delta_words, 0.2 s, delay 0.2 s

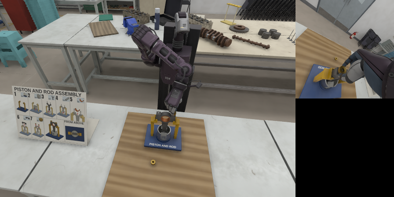R 122 559 509, -1 100 0, -53 -1 -85, 11, tips 11 22 104, 13 55 105, 5 37 54, -8 34 49, -18 33 45. Base. Camera 789, 0 68 74, 100 0 0

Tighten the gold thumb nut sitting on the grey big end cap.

R away 1 ccw 40 open 3t501498500i500503500m500500502r500500502l500500501 B500500500
